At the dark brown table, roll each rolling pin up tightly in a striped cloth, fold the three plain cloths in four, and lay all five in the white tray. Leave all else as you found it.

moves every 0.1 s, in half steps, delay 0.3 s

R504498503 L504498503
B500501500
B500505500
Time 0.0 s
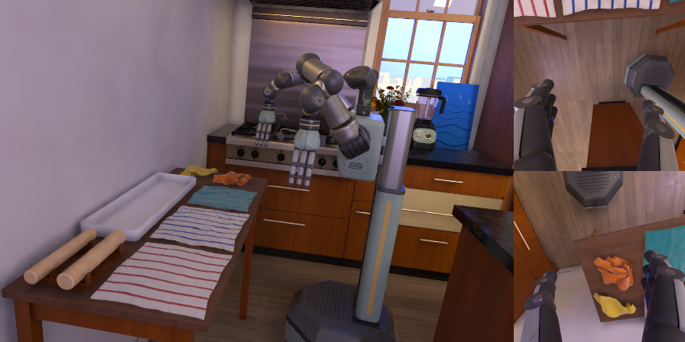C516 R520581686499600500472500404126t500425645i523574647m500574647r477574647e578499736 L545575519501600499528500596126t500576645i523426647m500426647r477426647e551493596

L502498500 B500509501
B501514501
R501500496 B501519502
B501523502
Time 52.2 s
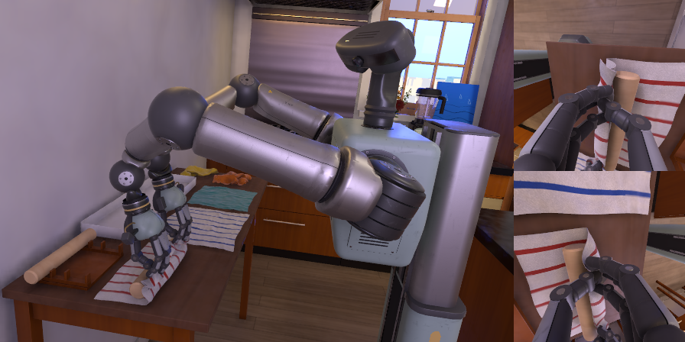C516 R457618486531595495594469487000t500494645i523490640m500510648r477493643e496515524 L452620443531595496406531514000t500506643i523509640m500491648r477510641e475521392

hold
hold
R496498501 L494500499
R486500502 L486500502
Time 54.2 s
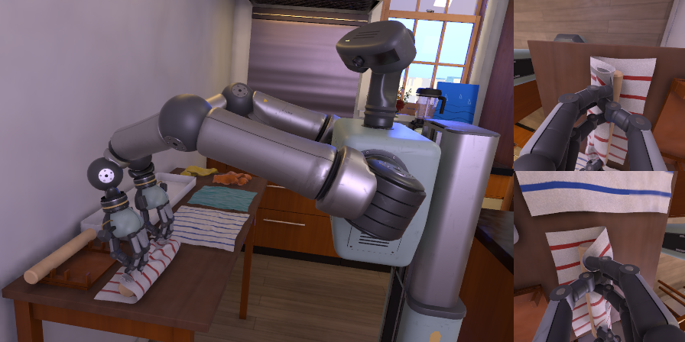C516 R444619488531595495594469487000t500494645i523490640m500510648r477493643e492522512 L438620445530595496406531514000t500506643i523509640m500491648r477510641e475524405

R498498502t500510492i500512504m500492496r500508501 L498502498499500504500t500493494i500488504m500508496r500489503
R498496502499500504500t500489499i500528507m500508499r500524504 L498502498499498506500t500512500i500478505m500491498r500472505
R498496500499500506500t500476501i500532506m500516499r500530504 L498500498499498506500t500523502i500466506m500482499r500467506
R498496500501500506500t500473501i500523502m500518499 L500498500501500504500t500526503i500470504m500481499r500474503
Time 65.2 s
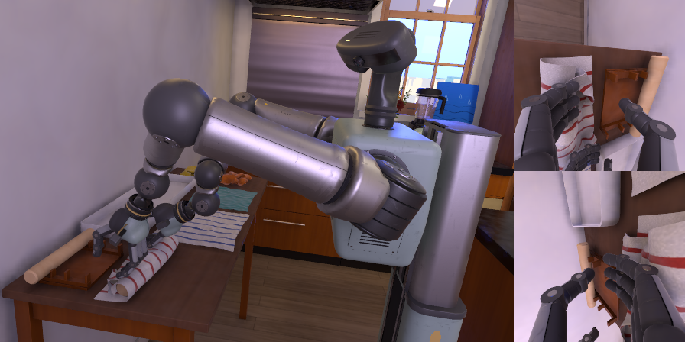C516 R425618487415551512550586492014t500484645i523515646m500515647r477516647e495530536 L423619446458591506410458513059t500539645i523462647m500463646r477462647e476518381

Ri500501501m500502501 L486514502i500499500
L488518502m500499500
L488520500i500497500e496510514
Ri500499500m500499500r500501500 L488520500e496512514
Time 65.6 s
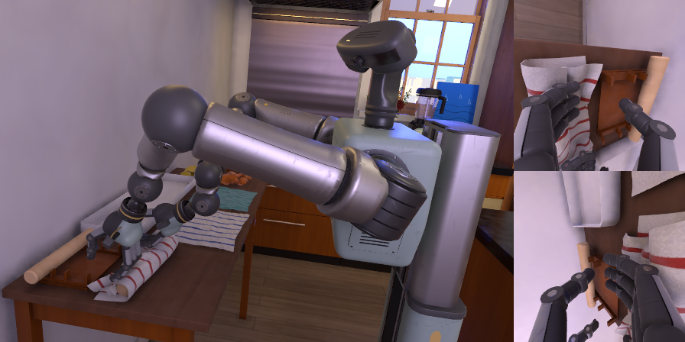C516 R425618487415551512550586492014t500484645i523515646m500516647r477515647e495530536 L419622447458591506410458513059t500539645i523463647m500463646r477462647e475520382

Rm500498499 L486516500
Rr500499500 L486510502i500496500
L484506502
L484504502i500499500e493522505
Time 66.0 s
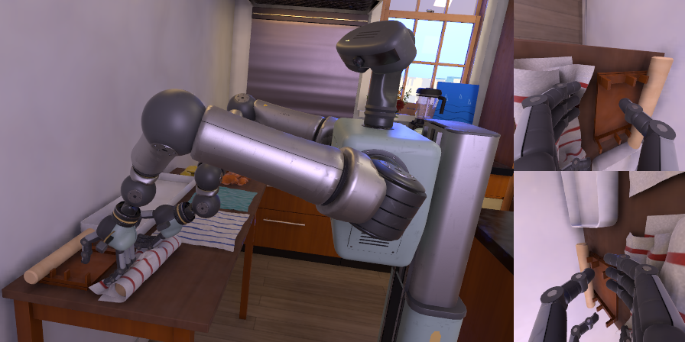C516 R425619487414550512550586493015t500484645i523516647m500517647r477517647e495531535 L416626447459591506410458513059t500539645i523463646m500462646r477462647e474523385

Rr500499500 L490502501i500501500
hold
hold
hold
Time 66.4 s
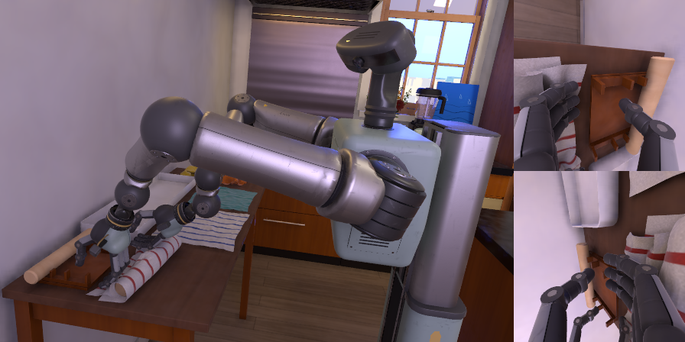C516 R426619487414550512549587493014t500484645i523515647m500515647r477516647e495530535 L412627448458591506410458513060t500539645i523461646m500462646r477462647e473526385

hold
L501476504501500508500t500498500i500502500m500502500r500502500
L499456506502500516500t500495500i500505500m500505500r500505500
L503456506503500521500t500491500i500508500m500509500r500509500
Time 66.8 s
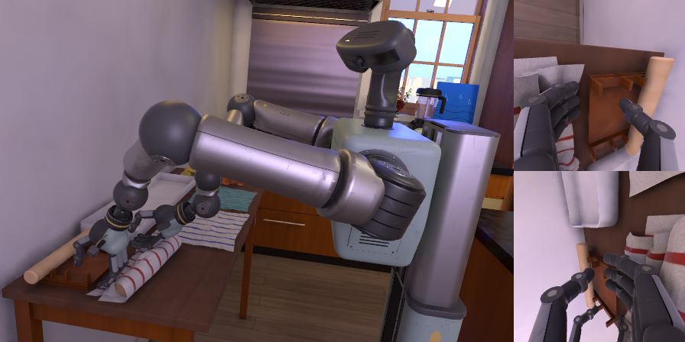C516 R426619487414550512549587493014t500484645i523515647m500515646r477515647e495530535 L412627448458591506410458513060t500539645i523461647m500462646r477462647e473526385

L507470505503500521500t500489500i500511500m500511500r500511500
L510478503503500521500t500488500i500512500m500512500r500512500
L510484503503500521500t500488500i500512500m500512500r500512500
L514486504503500521500t500488500i500512500m500512500r500512500
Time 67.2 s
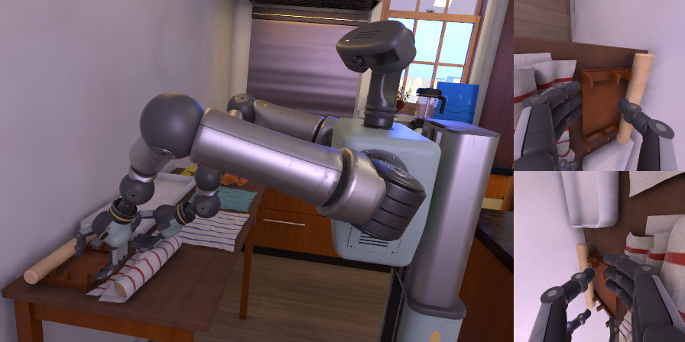C516 R426619487414550512549587493014t500484645i523515647m500515646r477515647e495530535 L412620449448585508416447512049t500534645i523467647m500468647r477468647e474521383

L516488504501500520500t500497500i500502500m500501500r500502500
L516492502502500518500t500489496i500506498m500506498r500506498
L514496502504500519500t500498500i500502500m500502500r500502500
L514498502503500521500t500499500i500501500m500501500r500501500
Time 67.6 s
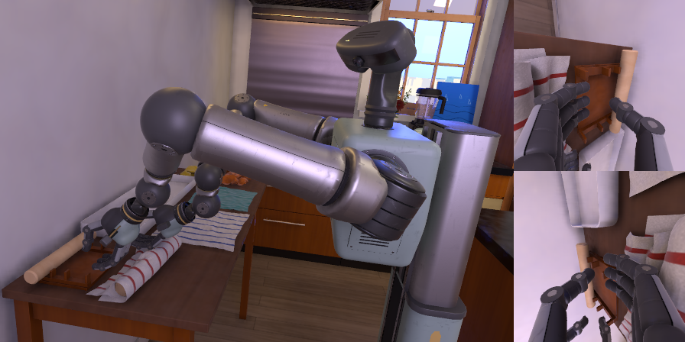C516 R425619487414550512549587493014t500484645i523515647m500515646r477515647e495530535 L413617450435576510425435511022t500522645i523480647m500481647r477481647e475520382

L516500502503500521500t500492498i500504499m500504499r500504499
L518502502503500521500t500501501i500501500m500500501r500501500e497506522
L518502502503498521500t500499500m500501500e495512524
L520500503501498520500t500492497i500505499m500505499r500505499e492528511
